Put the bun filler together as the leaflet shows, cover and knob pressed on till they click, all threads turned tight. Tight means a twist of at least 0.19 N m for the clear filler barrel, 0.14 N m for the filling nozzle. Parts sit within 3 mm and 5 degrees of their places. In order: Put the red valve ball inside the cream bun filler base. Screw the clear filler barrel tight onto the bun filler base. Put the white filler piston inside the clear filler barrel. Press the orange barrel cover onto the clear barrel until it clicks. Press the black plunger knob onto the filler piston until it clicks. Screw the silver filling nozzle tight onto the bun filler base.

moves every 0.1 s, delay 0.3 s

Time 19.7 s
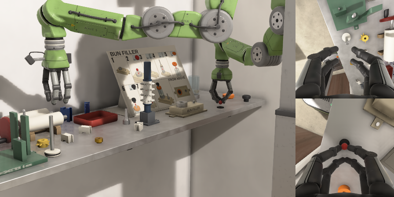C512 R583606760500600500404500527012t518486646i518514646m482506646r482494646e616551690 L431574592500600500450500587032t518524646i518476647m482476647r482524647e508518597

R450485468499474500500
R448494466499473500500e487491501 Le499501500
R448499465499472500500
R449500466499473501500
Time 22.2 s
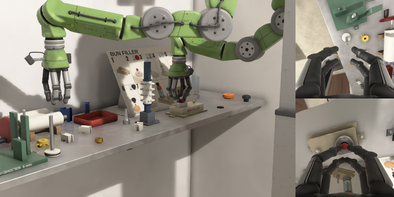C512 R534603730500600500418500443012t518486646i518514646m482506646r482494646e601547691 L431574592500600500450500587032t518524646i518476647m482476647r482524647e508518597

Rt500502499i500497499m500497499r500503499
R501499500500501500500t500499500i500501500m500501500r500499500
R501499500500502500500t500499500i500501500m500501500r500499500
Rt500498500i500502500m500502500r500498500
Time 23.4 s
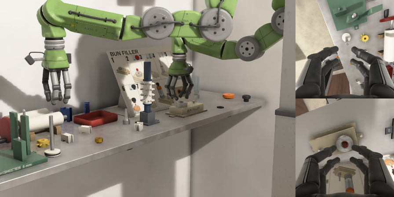C512 R534598730500600500416500445047t518468647i518531647m482528647r482472647e600545691 L431574592500600500450500587032t518524646i518476647m482476647r482524647e508518597

R530477550500470500500m500503500r500497500
R532479554500467500500i500501500
R532481555501466500500
R531482556501465500500
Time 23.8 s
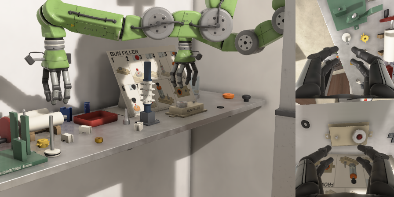C512 R543587746499600499440499420065t518459647i518540647m482540646r482460646e601539697 L431574592500600500450500587032t518524646i518476647m482476647r482524647e508518597

R529482557501465500500
R526483559501465500500
R522486560501464500500
R514490562501464500500
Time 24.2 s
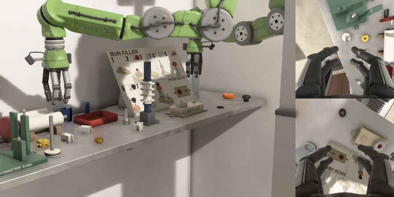C512 R557579772499600499491499400066t518459647i518541647m482541647r482459647e601531708 L431574592500600500450500587032t518524646i518476647m482476647r482524647e508518597

R505494563501464500500
R495502559502467500500
R489510551502472501500
R490517534502481501500
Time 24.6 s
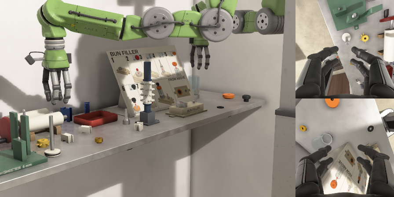C512 R562576795500600498536498407066t518459647i518541647m482541647r482459647e597519727 L431574592500600500450500587032t518524646i518476647m482476647r482524647e508518597

R495518518502490501500
R498513505502496501500 L502499498
hold
hold
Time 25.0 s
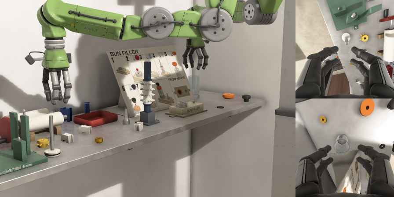C512 R559582811500600498561498421066t518459647i518541647m482541647r482459647e592512742 L431574592500600500450500587032t518524646i518476647m482476647r482524647e508518597

hold
hold
hold
hold
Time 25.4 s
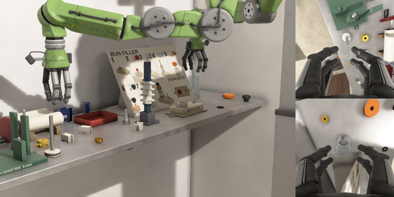C512 R558583811499600499562500422066t518459647i518541647m482541647r482459647e592513742 L431574592500600500450500587032t518524646i518476647m482476647r482524647e508518597

hold
hold
hold
hold
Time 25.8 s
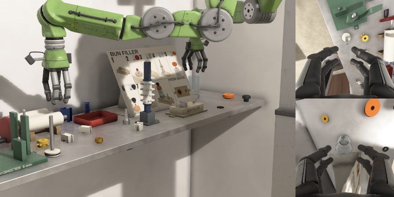C512 R558583811499600499562500422066t518459647i518541647m482541647r482459647e592513742 L431574592500600500450500587032t518524646i518476647m482476647r482524647e508518597

hold
R501499499
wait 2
R500508500501500499500t500503500i500497500m500497500r500503500
R500518500i500496500m500496500r500504500
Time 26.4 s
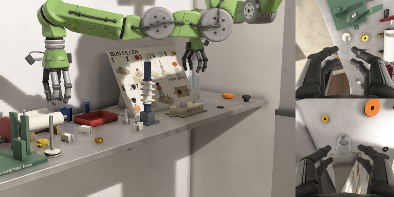C512 R558583811499600499562500422066t518459647i518541647m482541647r482459647e592513742 L431574592500600500450500587032t518524646i518476647m482476647r482524647e508518597

R500526500t500507499i500490499m500490499r500510499
R500528501t500501500i500498500m500498500r500502500
R501525500i500501500m500501500r500499500
R501517499t500499500
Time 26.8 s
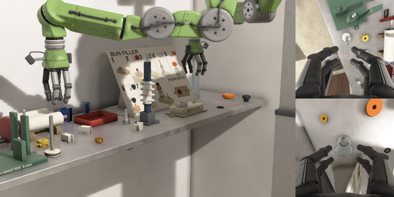C512 R558591811501600500562499422055t518464646i518535646m482535646r482465646e591515742 L431574592500600500450500587032t518524646i518476647m482476647r482524647e508518597

R501508499
hold
hold
hold
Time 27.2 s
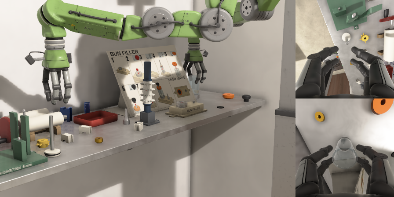C512 R558598812501600500562499422058t518463646i518537647m482537646r482463646e590517744 L431574592500600500450500587032t518524646i518476647m482476647r482524647e508518597

hold
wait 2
Rt500505500i500495500m500495500r500505500
hold
Ri500495500m500495500r500505500
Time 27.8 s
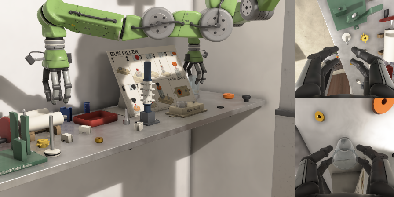C512 R558598812500600500562500422058t518463646i518537647m482537646r482463646e590517744 L431574592500600500450500587032t518524646i518476647m482476647r482524647e508518597

Rt500504500i500495500m500495500r500505500
Rt500504500i500495500m500495500r500505500
Rt500504500i500495500m500495500r500505500
Rt500499500i500499500m500500501r500505500
